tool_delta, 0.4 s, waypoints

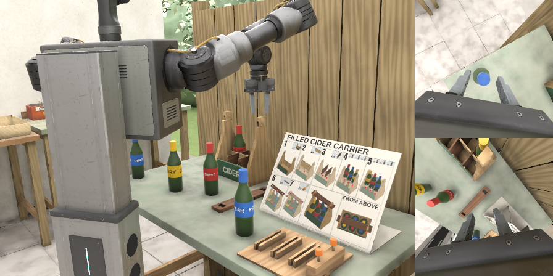R 192 253 1469, 1 100 0, 99 -1 11, 42. L -353 374 1721, 1 91 42, 100 0 -4, 58. Camera 592, -1 23 97, 100 5 0

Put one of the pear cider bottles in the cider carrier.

R500500500500500500500 L491500519500500500500
